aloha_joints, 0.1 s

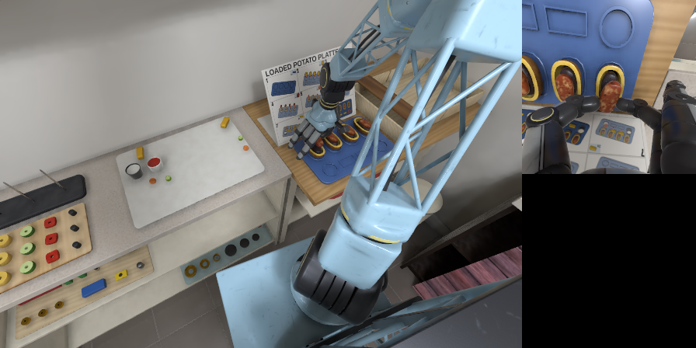R joints 50 24 26 124 -16 33 -115, 534 -246 76, 5 0 -100, -21 98 -1, 24, tips 0 -26 158, 30 104 173, 0 21 160, -30 99 174. Torso joints 481. Camera 8 178 761, 54 -20 -82, -35 -94 0
[0.878, 0.415, 0.449, 2.160, -0.276, 0.576, -2.016, 0.16, 0.000, -0.026, 0.158, 0.030, 0.104, 0.173, 0.000, 0.021, 0.160, -0.030, 0.099, 0.174, 0.481]

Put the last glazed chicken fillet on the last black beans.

[0.894, 0.436, 0.475, 2.156, -0.304, 0.571, -2.100, 0.06, 0.000, -0.023, 0.156, 0.030, 0.110, 0.169, 0.000, 0.017, 0.158, -0.030, 0.099, 0.175, 0.481]
